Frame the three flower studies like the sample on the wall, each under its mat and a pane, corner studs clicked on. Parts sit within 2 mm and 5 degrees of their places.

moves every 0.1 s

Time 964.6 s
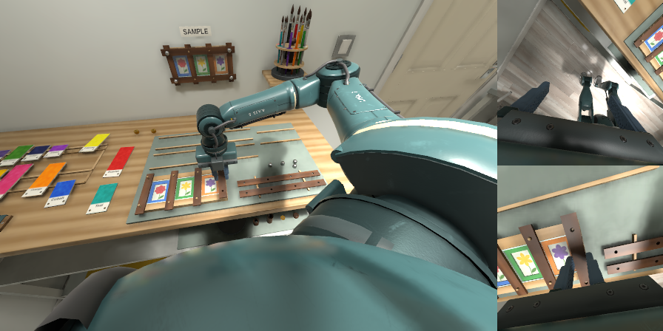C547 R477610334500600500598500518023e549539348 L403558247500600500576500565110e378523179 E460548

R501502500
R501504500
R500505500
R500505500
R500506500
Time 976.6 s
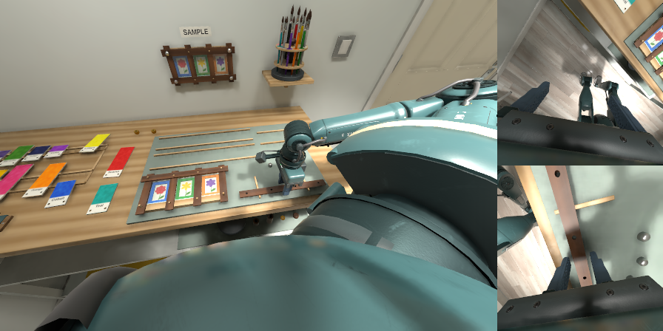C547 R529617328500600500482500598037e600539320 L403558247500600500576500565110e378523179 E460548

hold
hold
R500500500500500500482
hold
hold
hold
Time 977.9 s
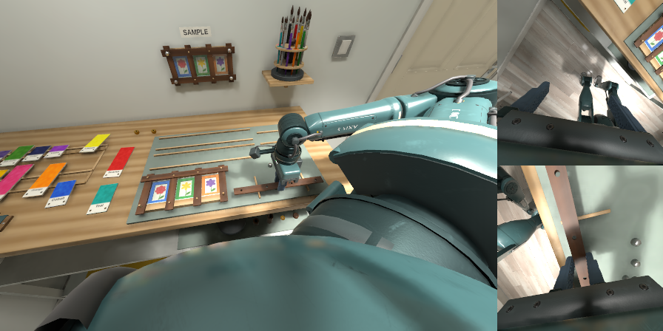C547 R523611328500600500482500598023e597539323 L403558247500600500576500565110e378523179 E460548

R454490493
R448496492e446496542 Le500500499
R447500492e440494538
R447499492
R447500491
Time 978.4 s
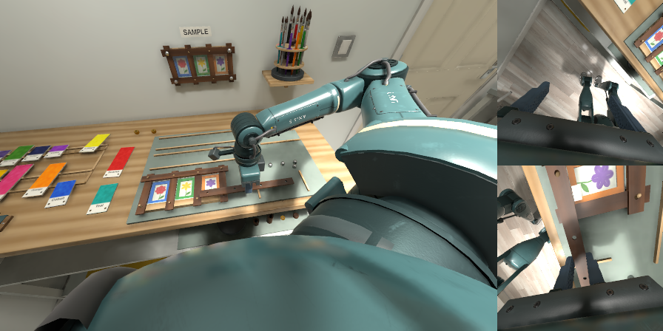C547 R496610323500600499482501598023e569538343 L403558247500600500576500565110e378523179 E460548

R446500491
R446500491
R447499491e442499508
R448499491
R447499491
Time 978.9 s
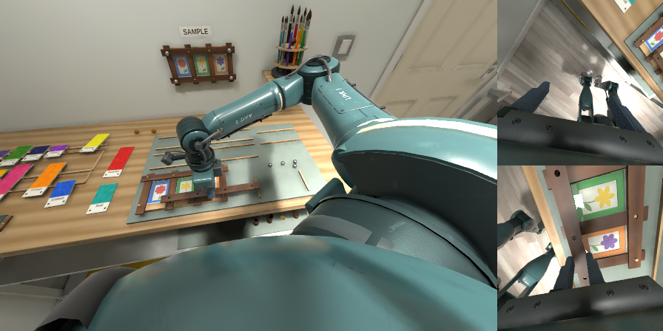C547 R469609319500600499482501598023e538538348 L403558247500600500576500565110e378523179 E460548

R450500492
R453500492
R463502494
R474503496
R487503498
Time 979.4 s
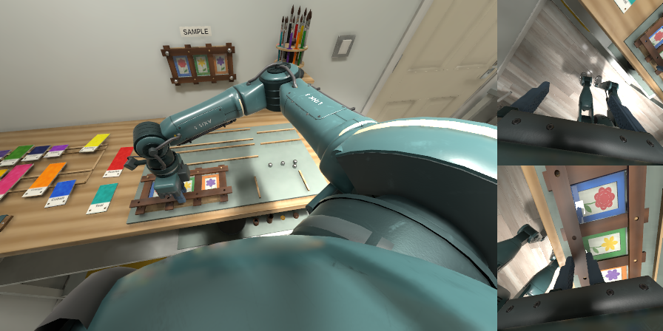C547 R449610316500600499482501598023e517540345 L403558247500600500576500565110e378523179 E460548

hold
hold
hold
hold
R500502500
R500504500
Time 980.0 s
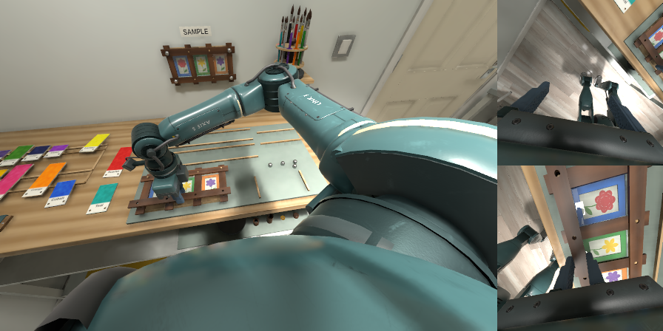C547 R449611316500600499482501598023e516540345 L403558247500600500576500565110e378523179 E460548

R500505500
R500505500
R500507500
R500508500
R500506500
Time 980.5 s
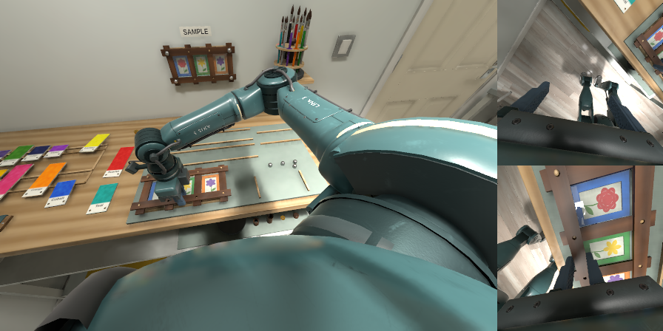C547 R449614316500600499482501598023e516542344 L403558247500600500576500565110e378523179 E460548

R500503500500500500511
hold
R500501500
hold
hold
hold
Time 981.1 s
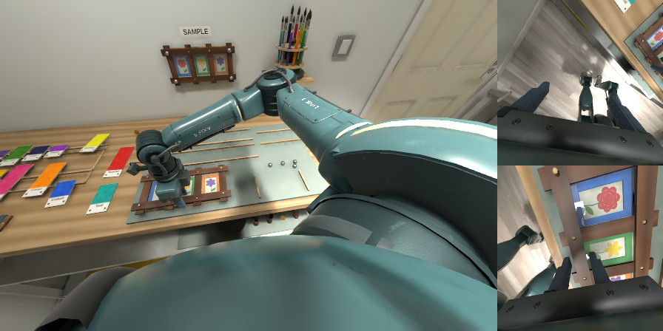C547 R449615316500600499482501598034e516542344 L403558247500600500576500565110e378523179 E460548

R504492502500500500496
R510486506
R523486513
R535491520e538490509
R543496525e547491508
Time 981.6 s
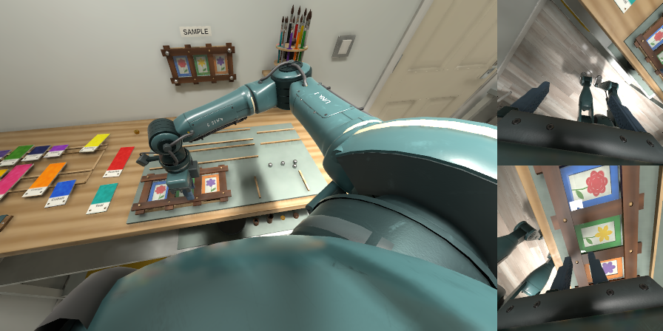C547 R458610321500600499482501598030e526539347 L403558247500600500576500565110e378523179 E460548

R546499527
R548501527
R548500528
R548500527
R549500527
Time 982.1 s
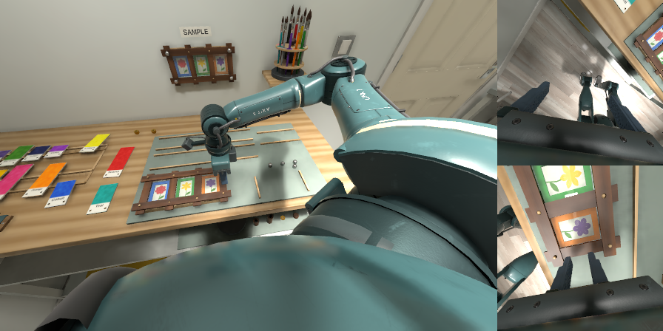C547 R482610335499600499482500598030e554538347 L403558247500600500576500565110e378523179 E460548

R548500527
R547500527
R548500528
R547501527
R546501526
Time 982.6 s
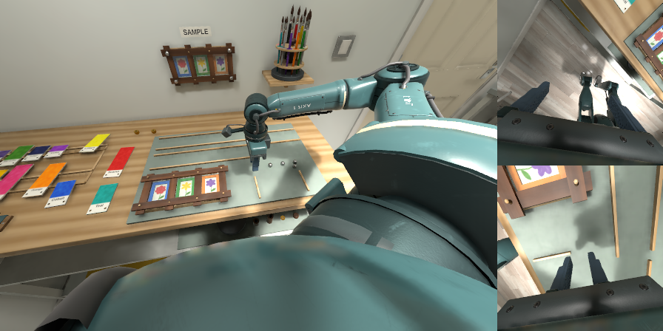C547 R507610349499600500482500598030e579538338 L403558247500600500576500565110e378523179 E460548

R542503524
R531508517
R519513511
R508510504
R502504502
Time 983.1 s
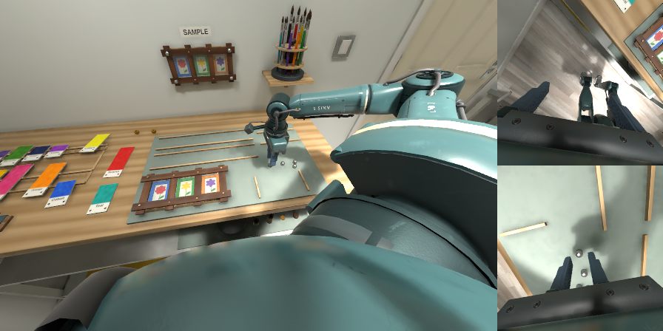C548 R521614357500600500482500598030e588539331 L403558247500600500576500565110e378523179 E460548

R500501500
hold
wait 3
R498503498
R497506498
R498508498
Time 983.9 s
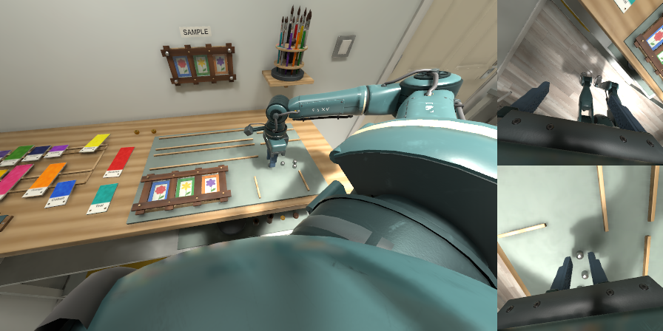C547 R520615356500600500482500598030e588539332 L403558247500600500576500565110e378523179 E460548

R500509500
R500507500
hold
hold
R500500500500500500470
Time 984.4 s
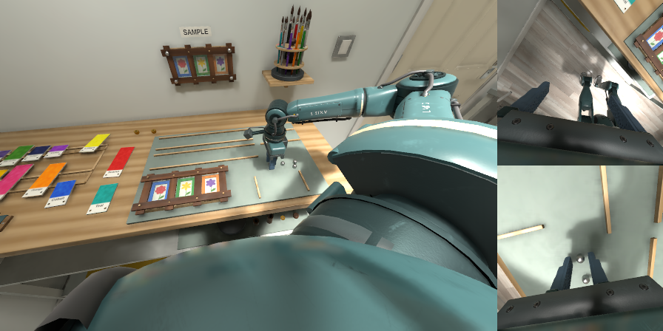C547 R520618356500600500482500598030e587540332 L403558247500600500576500565110e378523179 E460548

hold
hold
hold
R499499500
R498492500
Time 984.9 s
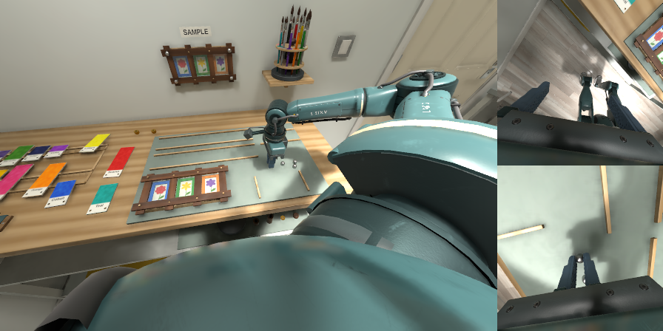C547 R520618356500600500482500598014e587540332 L403558247500600500576500565110e378523179 E460548

R493483499
R482477497e490493508 Le500500499
R468476494
R457483493
R450493491
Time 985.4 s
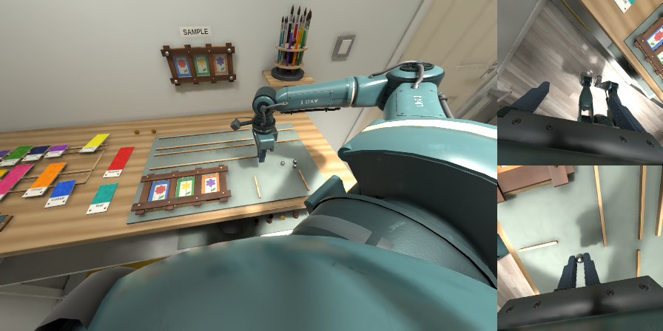C547 R508608354500600500482500598014e579537338 L403558247500600500576500565110e378523179 E460548

R448499490
R447500490
R449499491
R453500492e454497511
R463503493
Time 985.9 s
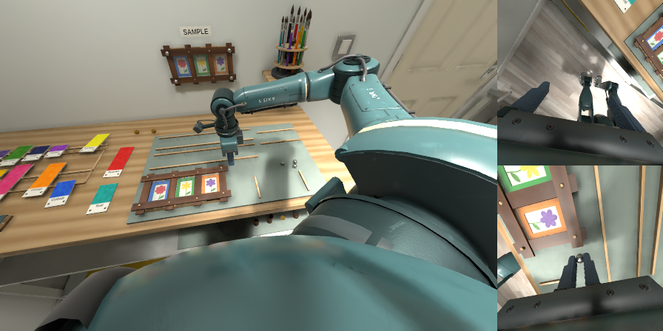C547 R482608349500600499482501598014e554537347 L403558247500600500576500565110e378523179 E460548

R474504495
R487503498
hold
R500501500
hold
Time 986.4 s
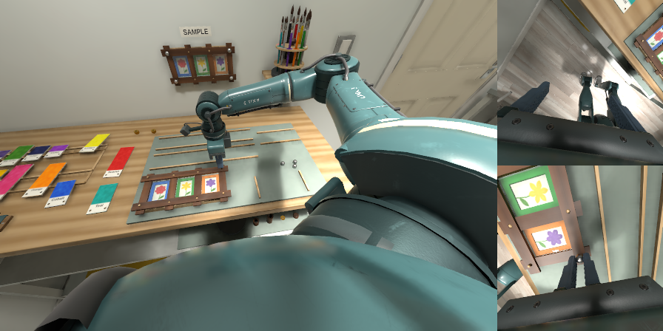C547 R475609348500600499482501598014e547537348 L403558247500600500576500565110e378523179 E460548

hold
hold
R501502500
R501503499
R501504499
R500504500
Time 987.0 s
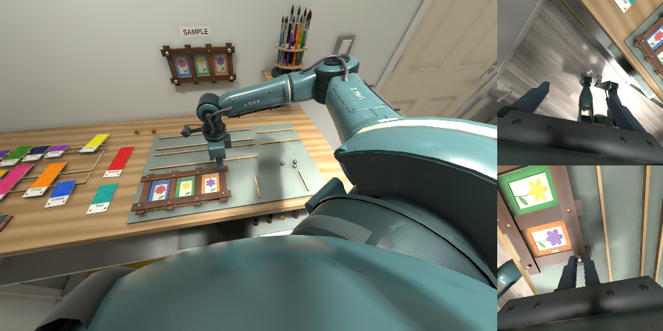C547 R475610348500600499482501598014e547537348 L403558247500600500576500565110e378523179 E460548

R500506500
R500507500
R500509501
R500511501
R500515501
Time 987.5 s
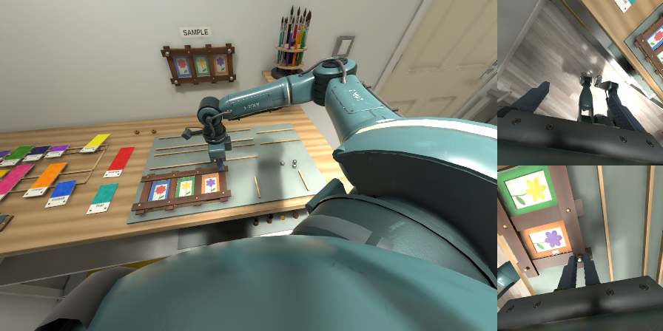C547 R475612348500600500482500598014e547538349 L403558247500600500576500565110e378523179 E460548

R501517501
R501518501
R501517501
R501512501
R501506501
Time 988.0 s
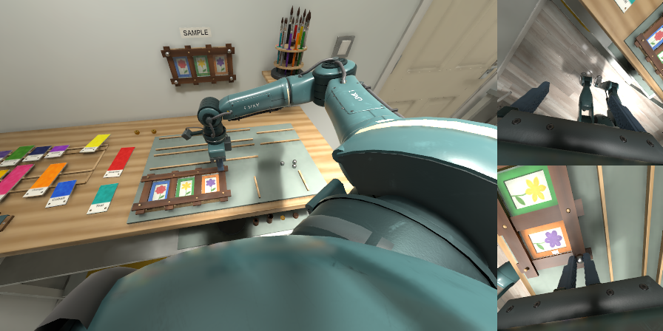C547 R475612348500600500482500598014e547539349 L403558247500600500576500565110e378523179 E460548

R501501501
R501497501500501500500
R500496501
hold
hold
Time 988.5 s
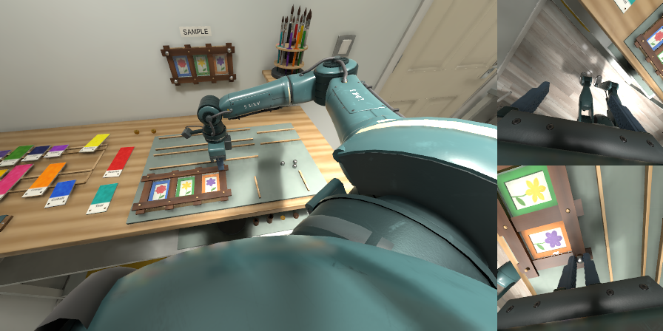C548 R475612348500600500483500599014e547538348 L403558247500600500576500565110e378523179 E460548

hold
hold
R500501499
R500503499500500500512
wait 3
R501499501
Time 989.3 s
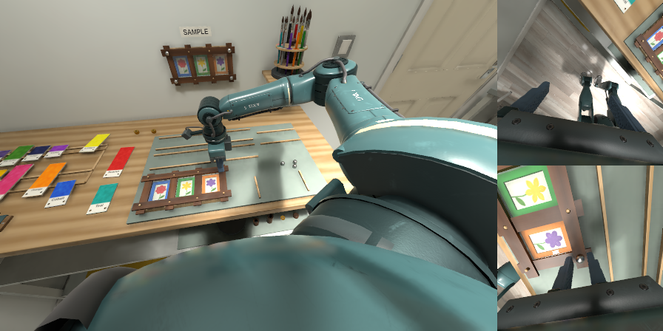C547 R475612348500600500483500598026e547538348 L403558247500600500576500565110e378523179 E460548

R505494501
R512488502
R527489505
R540493508500500500504
R549498510
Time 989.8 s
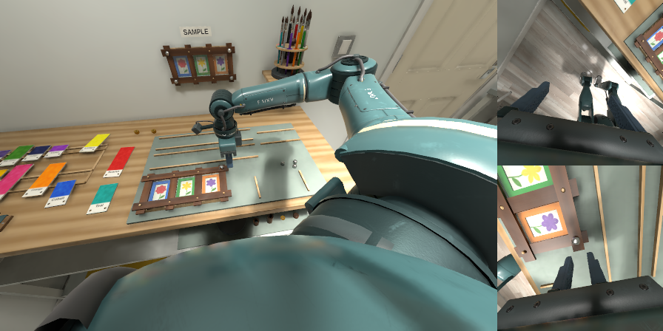C547 R485608350500600500483500599030e558537346 L403558247500600500576500565110e378523179 E460548

R552500510
R554501510
R555501509
R554500510
R553501510
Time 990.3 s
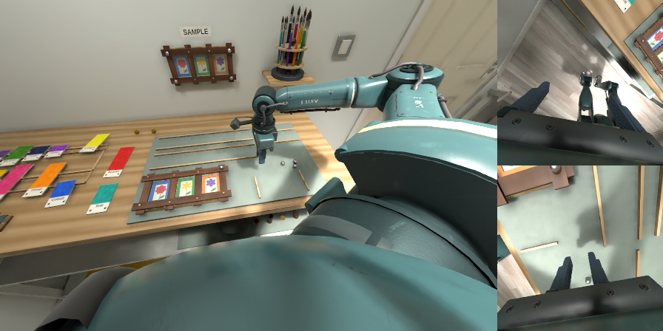C547 R513608355499600500483500599030e584538335 L403558247500600500576500565110e378523179 E460548

R551503509
R546507508
R532513506
R518517504
R507512502
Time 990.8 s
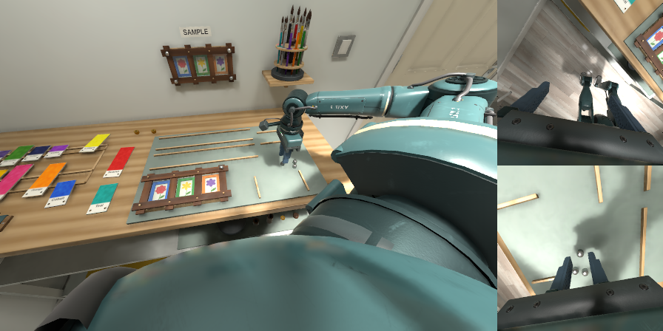C547 R533613359500600500483500598030e596539324 L403558247500600500576500565110e378523179 E460548

R502504501
hold
hold
R498504499
R497507498
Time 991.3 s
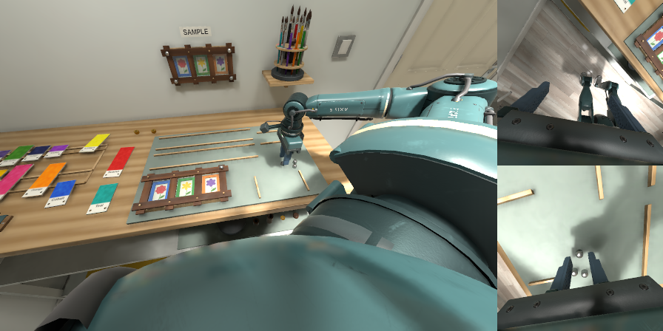C547 R533615359500600500483500599030e596539324 L403558247500600500576500565110e378523179 E460548

R498509498
R499509500
R500507500
R500504500
hold
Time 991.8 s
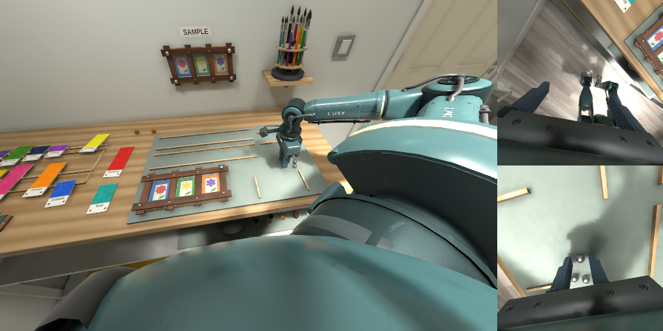C547 R533618358500600500483500599030e595539325 L403558247500600500576500565110e378523179 E460548

hold
R500500500500500500470
hold
hold
hold
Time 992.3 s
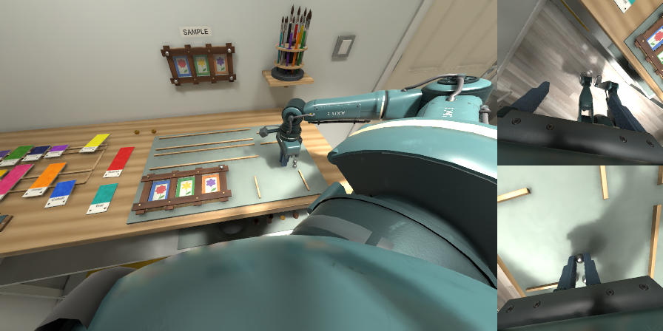C547 R533618358500600500483500599015e595539325 L403558247500600500576500565110e378523179 E460548

hold
hold
R500498500
R498492499
R495484497
R487476491
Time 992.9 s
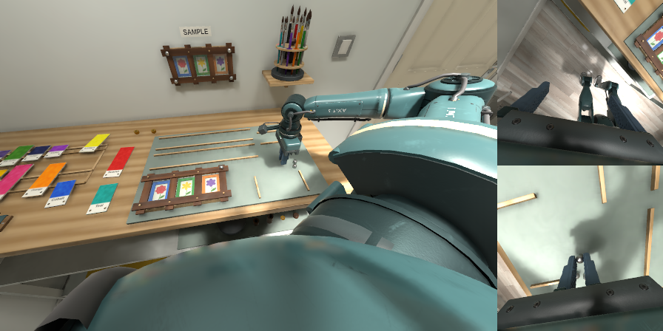C547 R531614357500600500483500599014e595539325 L403558247500600500576500565110e378523179 E460548

R477473484
R467479477
R461489473e478497521
R458496471e471495524 Le501498500
R456499470
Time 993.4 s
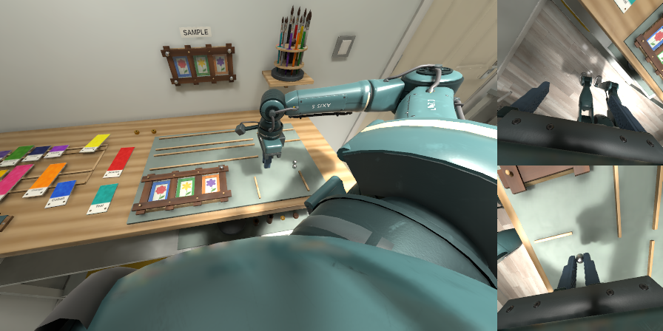C547 R513606344500600500483500599014e587537333 L403558247500600500576500565110e378522179 E460548

R457500470
R457500469
R457500470
R457500471
R458500471e451498516
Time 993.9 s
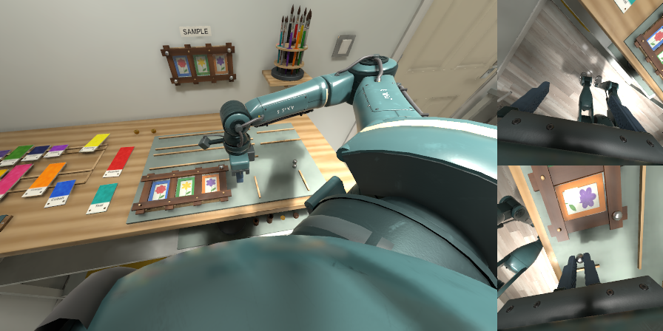C547 R490606329500600500483500599014e564536344 L403558247500600500576500565110e379522179 E460548

R462501473e453496512
R472506480e463500507 Le499503501
R482510487
R492508494
hold
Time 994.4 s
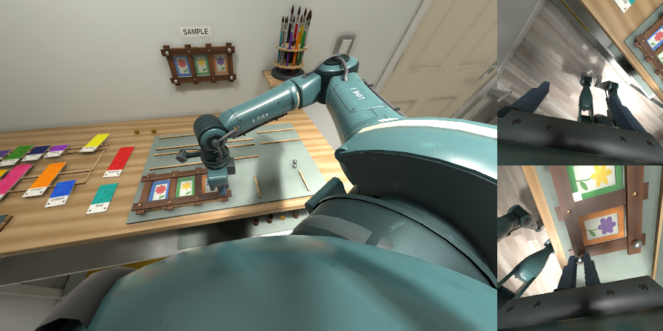C548 R480609321500600499483501599014e547537348 L403558247500600500576500565110e378523179 E460548

hold
hold
R501502501
R501504501
R501505500
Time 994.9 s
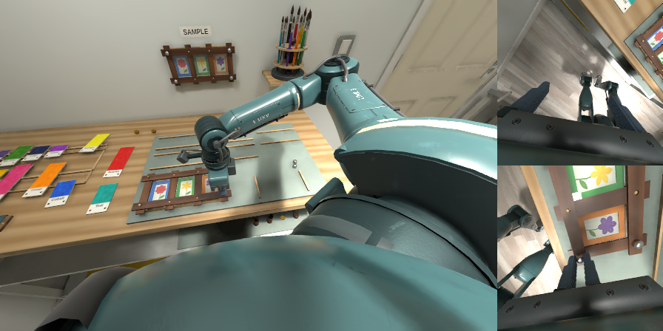C547 R480610321500600499483501599014e548538348 L403558247500600500576500565110e378523179 E460548

R500504500
R500505500
R500506500
R500508500
R500511500
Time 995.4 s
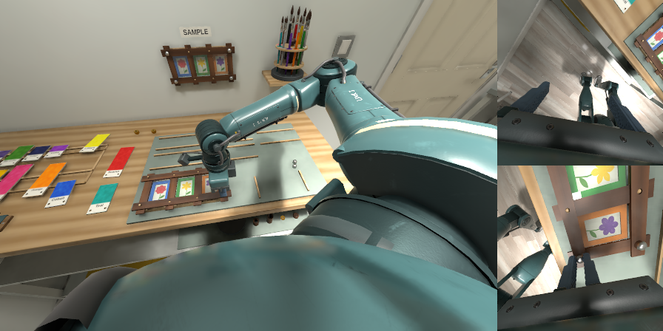C547 R480612321500600500483500599014e547539348 L403558247500600500576500565110e378523179 E460548

R500515500
R500518500
R500518501
R500517501
R499501502
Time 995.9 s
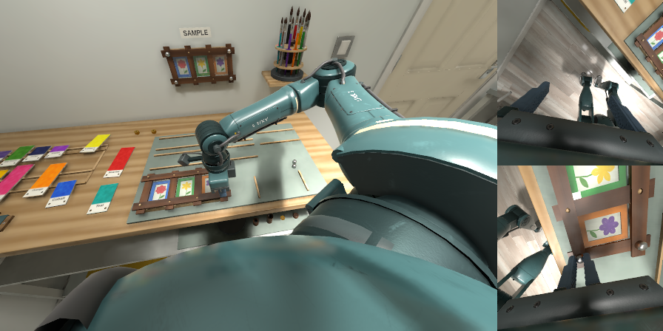C547 R480612322500600500483500599014e547539349 L403558247500600500576500565110e378523180 E460548

hold
hold
hold
L500500500
R500501499500500500500
R500499499
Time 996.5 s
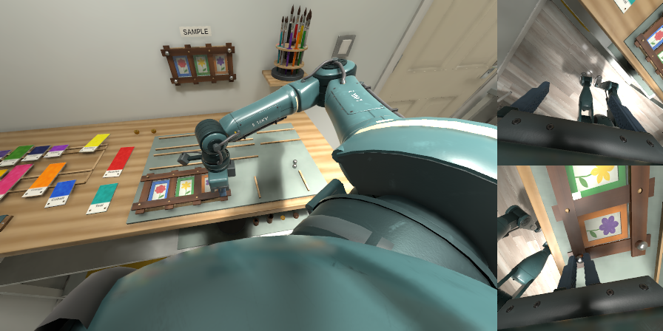C547 R480612321500600500483500599014e547539348 L403558247500600500576500565110e378523179 E460548

hold
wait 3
R500497500
R500496500
R501496500
hold
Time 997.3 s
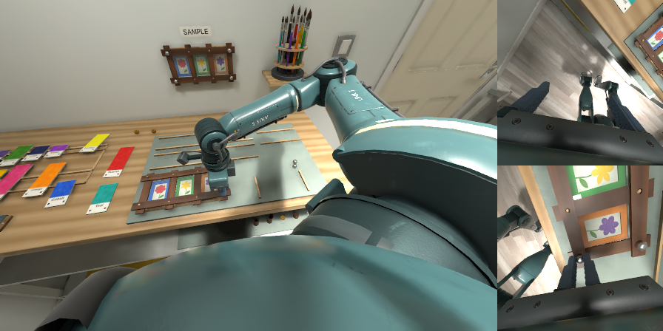C548 R480611321500600500483500599014e547539348 L403558247500600500576500565110e378523179 E460548

R500499500
hold
R500500500
R500502500
R500504500500500500512
R500503500
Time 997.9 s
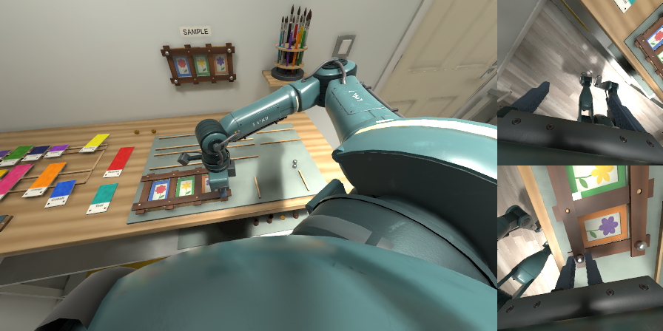C547 R480612321500600500483500599024e547539348 L403558247500600500576500565110e378523179 E460548

hold
hold
R501499500500499500500
R505494502500493500500
R512488506500486500500
R525489514500482500500
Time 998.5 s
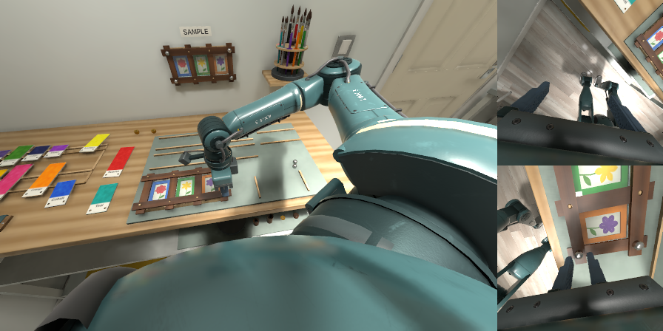C547 R482610322500600500473500596026e551538348 L403558247500600500576500565110e378523179 E460548

R538494520500482500504
R547499524500482500500
R549500525500482499500
R550500526500482499500
R550500526500481499500
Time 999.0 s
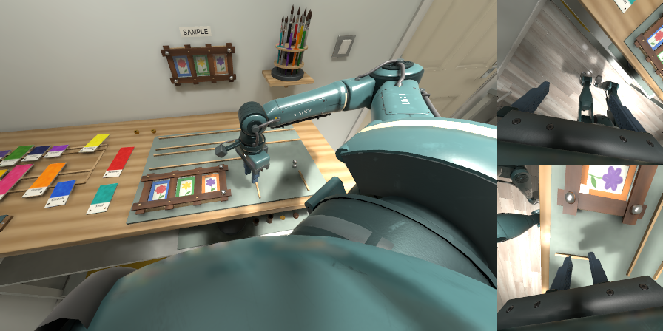C547 R505608334500600500444500583030e578538339 L403558247500600500576500565110e378523179 E460548

R551501526500481500500
R550500526500482500500
R550500526500482499500
R549501525500481499500
R547504524500481500500
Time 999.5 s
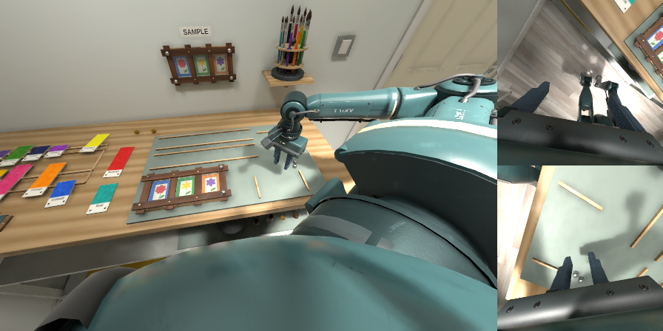C547 R531608348500600500420500560030e599539321 L403558247500600500576500565110e378523179 E460548

R543507522500482500500
R531512516501482499500e510503486 Le500499500
R517517509501483499500e504504494
R506512504500489500500
R502505501
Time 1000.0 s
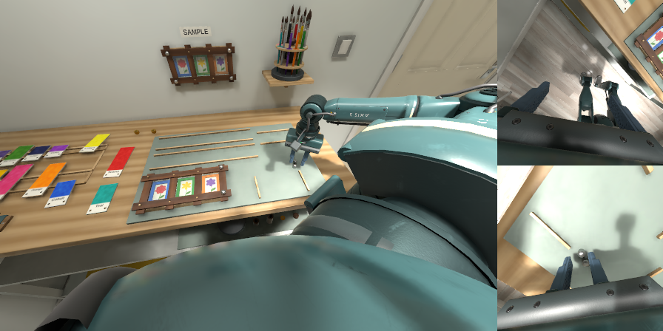C548 R545614355500600500406500535030e604540314 L403558247500600500576500565110e378523179 E460548

R499500500500499500500
hold
R499500499500500500494
R498500499
R496500498500500499500
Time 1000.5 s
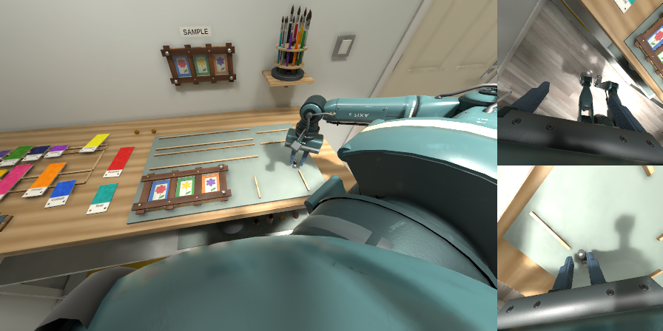C547 R544614355500600500406500534024e604540315 L403558247500600500576500565110e378523179 E460548

R496502499
R498506500
R500508500
R501508500
R500506500
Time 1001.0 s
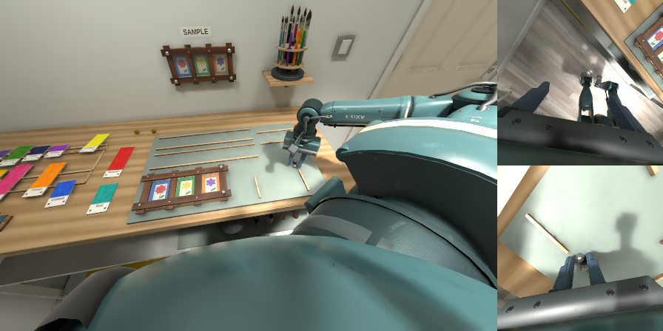C547 R543617355501600500406501534024e603539316 L403558247500600500576500565110e378523179 E460548

hold
R500501500
R500500500501500500476
hold
R500500500
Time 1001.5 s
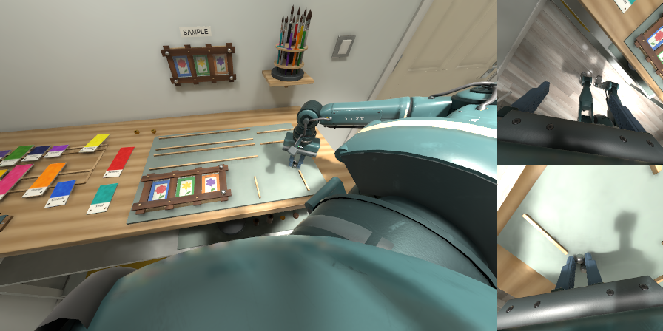C547 R543618355500600501406500534016e603539316 L403558247500600500576500565110e378523179 E460548

hold
R500499500
R498491500
R492482499
R479475497
